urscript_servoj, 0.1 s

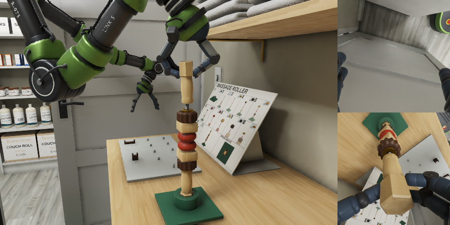R joints 48 17 121 15 -100 -167, 441 -517 336, 18 26 -95, -68 73 7, 21, tips 0 -19 128, 12 21 130, -12 17 130. L joints 2 48 28 -1 -116 -2, 637 241 108, 0 0 -100, -100 0 0, 126, tips 0 75 145, 12 -74 147, -12 -74 147. Torso joints 816. Base. Camera 141 -995 378, 45 87 -22, 89 -46 -1
servoj([0.8405, 0.2887, 2.1039, 0.2537, -1.7369, -2.9164]) # right
rq_move(213) # right
set_thumb([0.000, -0.019, 0.128]) # right
set_index([0.012, 0.021, 0.130]) # right
set_middle([-0.012, 0.017, 0.130]) # right
servoj([0.0331, 0.8331, 0.4871, -0.0246, -2.0176, -0.0374]) # left
rq_move(0) # left
set_thumb([0.000, 0.075, 0.145]) # left
set_index([0.012, -0.074, 0.147]) # left
set_middle([-0.012, -0.074, 0.147]) # left
set_torso([0.816])
set_base([0.000, 0.000, 0.0000])

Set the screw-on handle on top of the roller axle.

servoj([0.8028, 0.2604, 2.1447, 0.0811, -1.7196, -2.7298]) # right
rq_move(243) # right
set_thumb([0.000, -0.013, 0.125]) # right
set_index([0.012, 0.012, 0.127]) # right
set_middle([-0.012, 0.015, 0.129]) # right
servoj([0.0331, 0.8341, 0.4852, -0.0246, -2.0169, -0.0373]) # left
set_base([0.000, 0.000, 0.0005])
